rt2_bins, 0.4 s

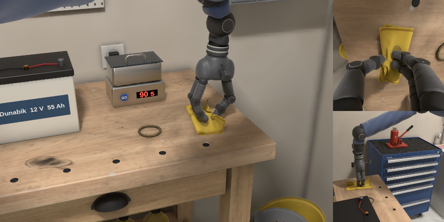R 935 -146 25, -7 7 -100, -64 76 9, 15, tips 0 -19 177, 15 18 178, -15 18 178. Camera -76 -536 546, 80 42 -43, 46 -89 -2

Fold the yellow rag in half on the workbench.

0 127 128 126 125 124 128 224 128 126 128 128 129 128 128 130 128
